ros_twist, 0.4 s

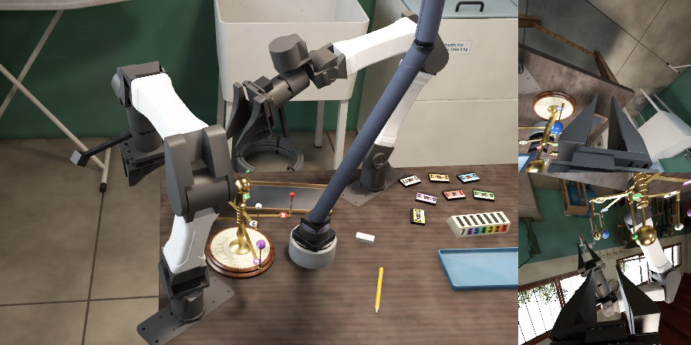R 175 73 237, 11 95 -31, -99 10 -3, 37. L 283 257 178, 18 -17 -97, 91 -34 23, 24. Camera -591 815 946, 55 -59 -59, -71 -70 4

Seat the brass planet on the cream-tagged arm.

right_twist: {linear: {x: -0.015, y: -0.032, z: 0.100}, angular: {x: 0.13, y: -0.03, z: -0.01}}
right_gripper: {position: 0.050}
left_twist: {linear: {x: 0.000, y: 0.000, z: 0.000}, angular: {x: 0.00, y: 0.00, z: 0.00}}
left_gripper: {position: 0.024}
